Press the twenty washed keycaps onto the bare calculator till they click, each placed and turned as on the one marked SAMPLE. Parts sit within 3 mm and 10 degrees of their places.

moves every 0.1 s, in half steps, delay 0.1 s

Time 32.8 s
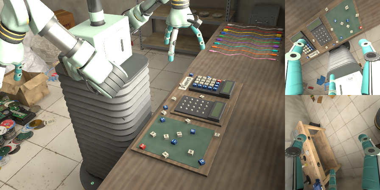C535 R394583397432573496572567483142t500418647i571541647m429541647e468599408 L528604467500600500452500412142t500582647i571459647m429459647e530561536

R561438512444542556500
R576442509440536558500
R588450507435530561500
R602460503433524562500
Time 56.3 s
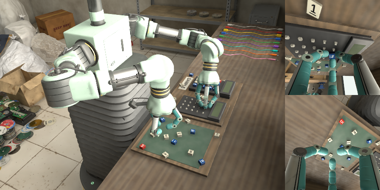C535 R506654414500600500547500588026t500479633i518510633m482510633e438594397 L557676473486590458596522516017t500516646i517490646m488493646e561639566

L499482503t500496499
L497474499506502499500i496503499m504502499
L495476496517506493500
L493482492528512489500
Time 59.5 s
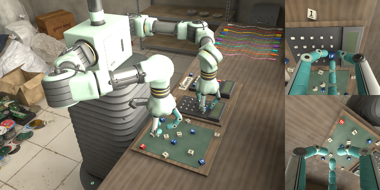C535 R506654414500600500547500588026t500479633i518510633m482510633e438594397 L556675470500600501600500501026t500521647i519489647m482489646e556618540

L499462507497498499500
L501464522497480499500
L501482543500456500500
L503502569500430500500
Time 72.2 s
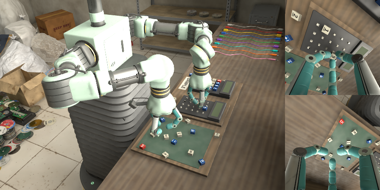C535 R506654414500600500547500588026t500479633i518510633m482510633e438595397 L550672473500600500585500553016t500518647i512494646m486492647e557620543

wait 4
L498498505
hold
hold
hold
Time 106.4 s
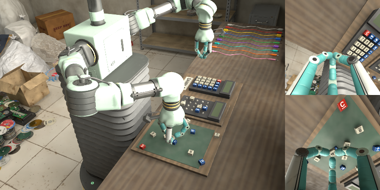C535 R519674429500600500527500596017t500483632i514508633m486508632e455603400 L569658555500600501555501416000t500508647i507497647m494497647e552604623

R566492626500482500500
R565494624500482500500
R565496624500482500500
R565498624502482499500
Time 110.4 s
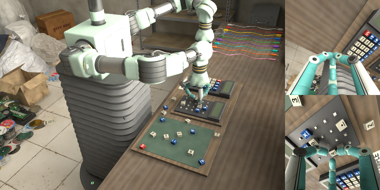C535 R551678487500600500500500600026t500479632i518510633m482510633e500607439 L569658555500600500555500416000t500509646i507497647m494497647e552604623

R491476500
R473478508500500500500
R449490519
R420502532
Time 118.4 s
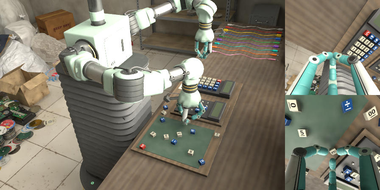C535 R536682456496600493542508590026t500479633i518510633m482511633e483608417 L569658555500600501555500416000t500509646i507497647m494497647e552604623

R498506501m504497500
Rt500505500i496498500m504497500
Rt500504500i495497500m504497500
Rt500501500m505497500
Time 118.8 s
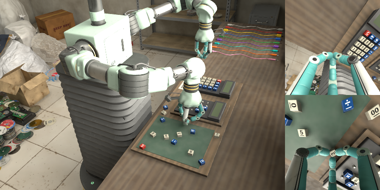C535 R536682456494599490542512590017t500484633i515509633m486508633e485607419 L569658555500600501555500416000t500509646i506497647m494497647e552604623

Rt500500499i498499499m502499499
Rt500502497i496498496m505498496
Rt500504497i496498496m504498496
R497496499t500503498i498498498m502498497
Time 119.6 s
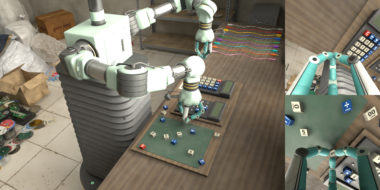C535 R536677459497600495536506593017t500483632i514508632m486508632e484605418 L569658555500600501555500416000t500509646i507497647m494497647e552604623

R519462617517430493500
R520474628510424497500
R514488597504444500500
R506496553502468499500
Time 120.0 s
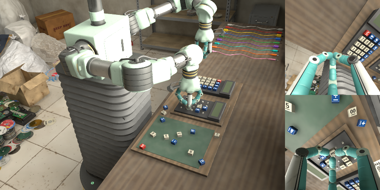C535 R539674476500600500502500600017t500483632i514508632m486508632e491603426 L569658555500600500555500416000t500509646i507497647m494497647e552604623

R501500518
hold
hold
hold
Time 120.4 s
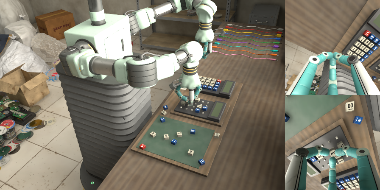C535 R540674479500600500497500600017t500483632i514508632m486508632e492604428 L569658555500600501555501416000t500509646i507497647m494497647e552604623

hold
hold
Rm502497499
R497502499
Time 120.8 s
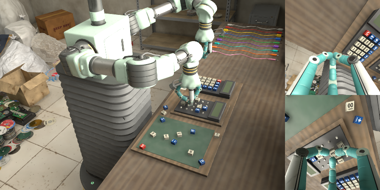C535 R540674479500600500497500600017t500483632i514508632m486508632e492604428 L569658555500600500555500416000t500509646i507497647m494497647e552604623

R496508502
R496516502499500503500
R497518504
R498516501t500501499i499499499m501499499
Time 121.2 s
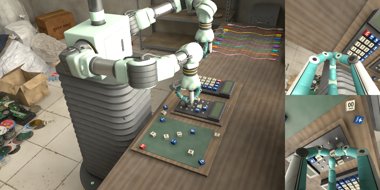C535 R540677479499600500497500600017t500483632i514508633m486507633e493605428 L569658555500600501555500416000t500509646i507497647m494497647e552604623

Rt500499500i499500500m500501500
Rt500498500i501501500m499501500
Rt500497500i503502500m497502500
Rt500497500i504502500m496503500
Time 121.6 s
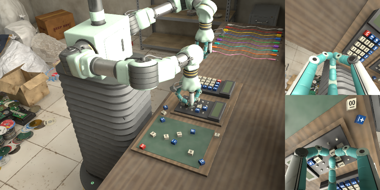C535 R540678479499600500497500600021t500481632i516509632m484508633e493606428 L569658555500600501555500416000t500509646i507497647m494497647e552604623

hold
Ri502501500
Rt500499500
hold
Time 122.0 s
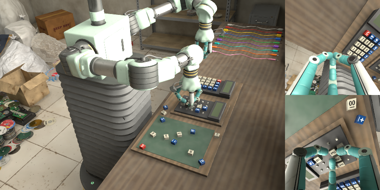C535 R540678479499600500497500600026t500479632i518510633m482510633e493606428 L569658555500600500555500416000t500509646i507497647m494497647e552604623

Lm504502497
hold
hold
R497486499501498497500
R492476498501500497500
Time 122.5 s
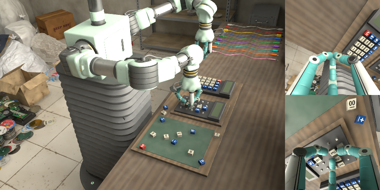C535 R540677479499600500497500600026t500479632i518510633m482510633e493606428 L569658555500600500555500416000t500509646i506497647m493497646e552604623

R475478488501502497500
R454488475499506498500
R430500459500508500500
R409504447500512500500
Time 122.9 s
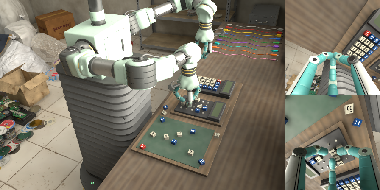C535 R536675477501600500498500600026t500479632i518510633m482510633e488604423 L569658555500600500555500416000t500509646i506497647m493497646e552604623

R397506438500514500500
R392506436500514500500
R390508437500514500500
R395508441500512500500
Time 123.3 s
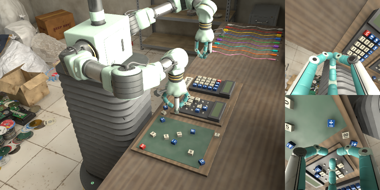C535 R518676466501600500506500600026t500479632i518510633m482510633e475605411 L569658555500600500555500416000t500509646i506497647m493497646e552604623

R424508457501510502500
R457506476
hold
R495502498
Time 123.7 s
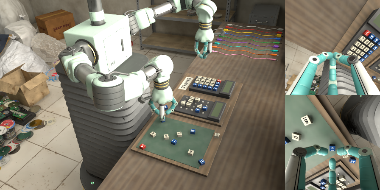C535 R509678460501600500511500599026t500479632i518510633m482510633e466607405 L569658555500600501555500416000t500509646i506497647m493497646e552604623

hold
hold
hold
R496508500
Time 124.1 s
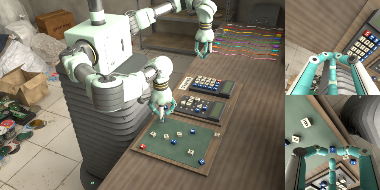C535 R509678461500600500511500599026t500479632i518510633m482510633e466607405 L569658555500600501555500416000t500509646i506497647m493497646e552604623

R496518500
R496524500
R496522500t500504500i496498500m504498500e506512503
R497514499t500505500e503506501
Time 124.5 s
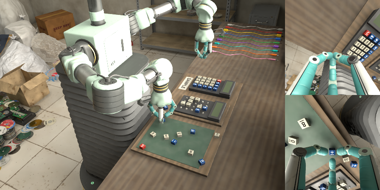C535 R508681461500600500511500599025t500479632i518510633m482510633e467609405 L569658555500600501555500416000t500509646i506497647m493497646e552604623

Rt500505500i496498500m505498500e505498504
R497502499t500504500i496497500m505497500
Rt500503500i496497500m504497500
Rt500500499i499499499m501499499
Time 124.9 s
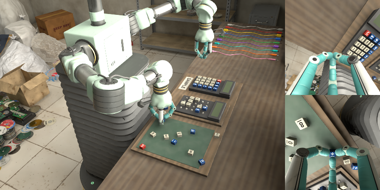C535 R508682461500600500511500599017t500484633i514508633m486508634e467608405 L569658555500600500555500416000t500509646i506497647m493497646e552604623

Rt500502498i496498497m504498497
Rt500503497i495498496m505497496
R497498499t500502499i497499498m503498498
R497488499t500502498i496498497m504498497
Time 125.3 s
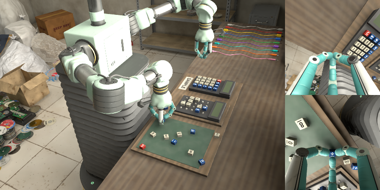C535 R508682461500600500511500599017t500483633i514508633m486508633e467608405 L569658555500600501555500416000t500509646i506497647m493497646e552604623

R500474500500496500500
R514456501499478498500i497499498m503498498
R530446504499454498500t500502499
R551454506498424501500
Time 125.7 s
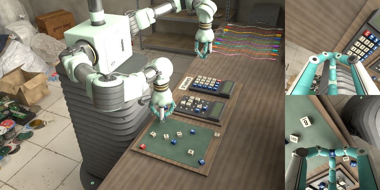C535 R510677461501600500501500600017t500483632i514508632m486508633e467604406 L569658555500600501555500416000t500509646i506497647m493497646e552604623

R566468507498400501500
R577482508500386500500
R582488508500382500500i496498498m504498498
R582492508500380500500t500503498m504498497
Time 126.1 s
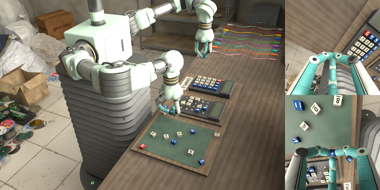C535 R522673462500600500446500584017t500483632i514508632m486508633e475599412 L569658555500600501555500416000t500509646i506497647m493497646e552604623

R582494508499378498500i495498497
R579498507499378498500
R582498508499378498500
R581502506500378500500
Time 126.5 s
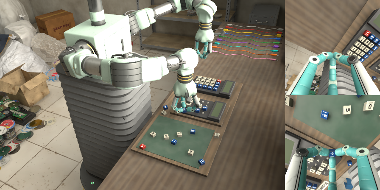C535 R536673463500600500405500532017t500483632i514508633m486508632e483597420 L569658555500600501555500416000t500509646i506497647m493497646e552604623

R582502508500378500500
R582500508500378500500
R576496506501384497500
R553496505501416497500
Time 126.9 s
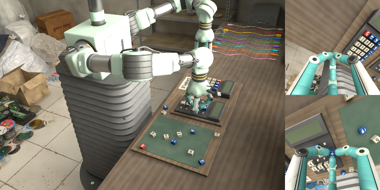C535 R551673465500600500409500459017t500483632i514508633m486508632e491597429 L569658555500600501555500416000t500509646i506497647m493497646e552604623

R529498503501452497500
hold
Rt500502499i497499498m503498499
Lm505503498
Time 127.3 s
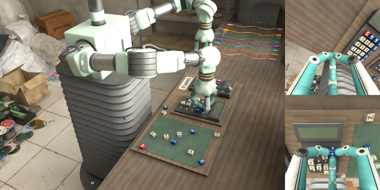C535 R553674465500600500415500447017t500483632i514508633m486508632e493597431 L569658555500600501555500416000t500509646i506497647m493497646e552604623

hold
Rm503498498
hold
hold
R495506498500498500500
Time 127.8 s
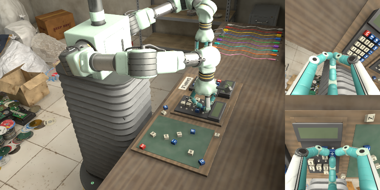C535 R553674465501600500415500447017t500483632i514508632m486508633e493597431 L569658555500600500555500416000t500509646i506497647m494497647e552604623

R495514498499496503500
R494520497
R496520497m502499498
Rt500501500i499500500m501500500
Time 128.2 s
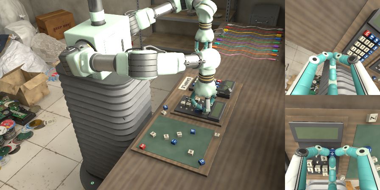C535 R553677465499600500416499446017t500483632i514508632m486508633e494599431 L569658555500600501555500416000t500509646i506497647m494497647e552604623

Rt500499500i501500500m499500500
Rt500497500i502501500m498501500
R496498500t500496500i504502500m497502500
Rm496503500
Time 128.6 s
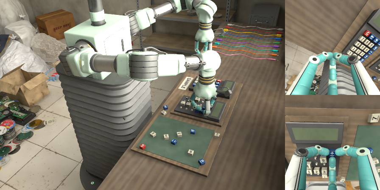C535 R553678465499600500416499446022t500480633i516509632m484509633e494600431 L569658555500600501555500416000t500509646i506497647m494497647e552604623

Rm497502500
Ri501501500
hold
hold
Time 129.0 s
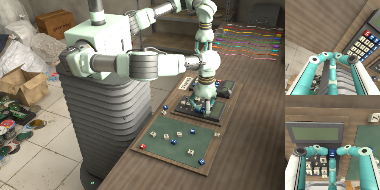C535 R553678465499600500416499446026t500479633i518510633m482510633e494600431 L569658555500600500555500416000t500509646i506497647m494497647e552604623

hold
hold
hold
R497486499501500497500
R495476496
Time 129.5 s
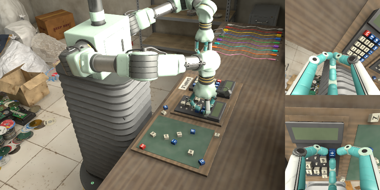C535 R553677465499600500416499446026t500479633i518510633m482510633e494600431 L569658555500600500555500416000t500509646i506497647m494497647e552604623

R485478476501496497500
R470490453502492499500
R452502424500486500500
R439508401500482500500
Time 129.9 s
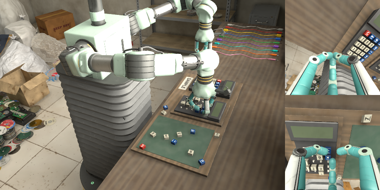C535 R550675459500600500418500443026t500479633i518510633m482510633e489598426 L569658555500600500555500416000t500509646i506497647m494497647e552604623

R432510389500478500500
R433510391500478500500
R450510420500484500500
R472506456
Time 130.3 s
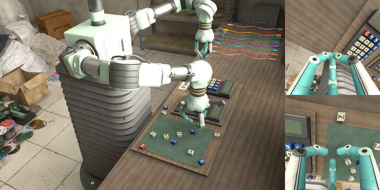C535 R540677442501600500425501434026t500479633i518510633m482511633e477598414 L569658555500600501555500416000t500509646i506497647m494497647e552604623

Lm504503497
hold
hold
R497498499
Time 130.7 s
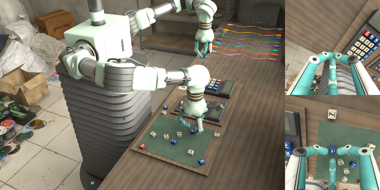C535 R539678440500600500426500433026t500479633i518510633m482511633e476598413 L569658555500600500555500416000t500509646i506497647m493497647e552604623

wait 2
R497508499
R497520499
R497526499
R497524499t500505500i496498500m504498500
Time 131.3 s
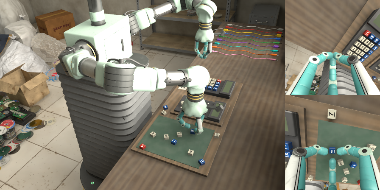C535 R539680440500600500426500433026t500479633i518510633m482511633e476600413 L569658555500600500555500416000t500509646i506497647m493497647e552604623

R497516499m504497500
Rt500505500i496498500m505497500
Rt500504500i496498500m505497500
Rt500499500i496498500m500500499
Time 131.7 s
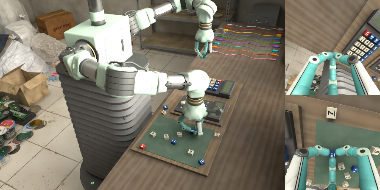C535 R539683440500600500426500433018t500484633i515508633m485509633e476601413 L569658555500600501555500416000t500509646i506497647m493497647e552604623

Rt500500499i498499499m502498498
Rt500502497i496497496m505497496
hold
R498496501
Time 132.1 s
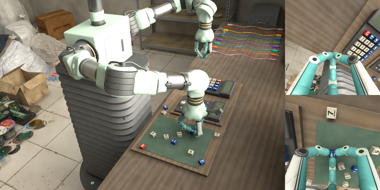C535 R539683440500600500426500433017t500483632i514508632m486508632e476601413 L569658555500600501555500416000t500509646i506497647m493497647e552604623

R498486501i496498498
R499474503500502500500t500503499i496498498m503498499
R506456515500520500500i497499499m502498499
R515448531500542500500
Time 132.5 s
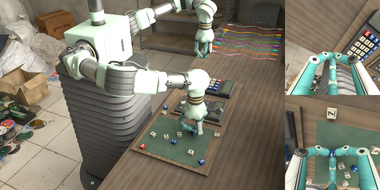C535 R539681440500600500426500433017t500483632i514508632m486508632e477600414 L569658555500600501555501416000t500509646i506497647m493497647e552604623

R525454550500570500500t500502499i497498498
R534468566500592500500
R539482575500604500500
R540490576500610500500t500503498m503497498
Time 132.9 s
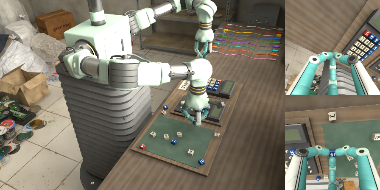C535 R543674448500600500406500466017t500483633i514508632m486508633e482597419 L569658555500600501555500416000t500509646i506497647m493497647e552604623

R540494578500612500500i496497497
R540498578500612500500m504497497
R540500578502612499500
R540502578502612499500
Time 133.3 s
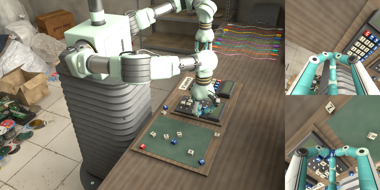C535 R550673461500600500404500527017t500483633i514508632m486508633e491599428 L569658555500600501555500416000t500509646i506497647m493497647e552604623

R542498577502614499500
R539496575500608500500
R527496554500578500500
R514498529
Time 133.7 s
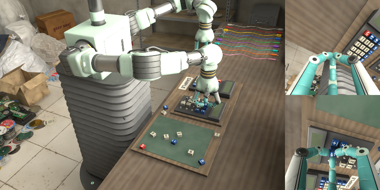C535 R557674473500600500437500578017t500483633i514508632m486508632e498602438 L569658555500600501555500416000t500509646i506497647m493497647e552604623

hold
R498500501i498498498m502498499
hold
hold
